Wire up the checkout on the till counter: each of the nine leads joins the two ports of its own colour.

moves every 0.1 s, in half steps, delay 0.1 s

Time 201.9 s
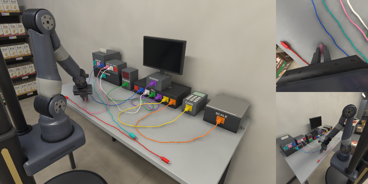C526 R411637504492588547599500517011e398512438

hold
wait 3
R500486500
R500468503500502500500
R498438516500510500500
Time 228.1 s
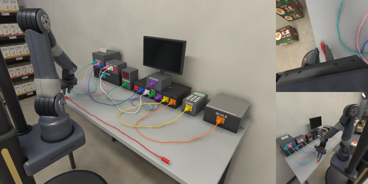C526 R378628509465588532567499574023e394512436

R496514502
R492528507498502499500
R492530507
R495524504
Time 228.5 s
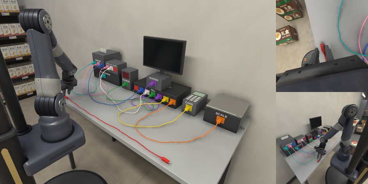C526 R377632511466588532567500574023e394513442

R499522502
R500520500
R501512498
hold
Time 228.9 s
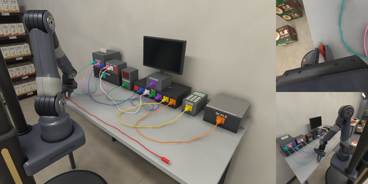C526 R377636511466588532567500574023e394513447

hold
R501500498500500500477
hold
hold
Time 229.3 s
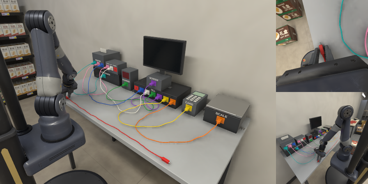C526 R377637511466588532567500574013e394514447

hold
hold
hold
R500496500
R500488500500502500500
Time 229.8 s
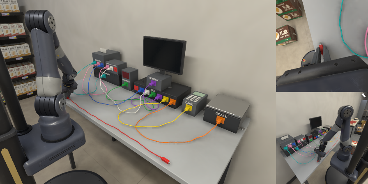C526 R377637511466588532567500574011e394514447

R503458502500508500500
R512430507500516500500
R534420521500532500500
R557424538500546500500
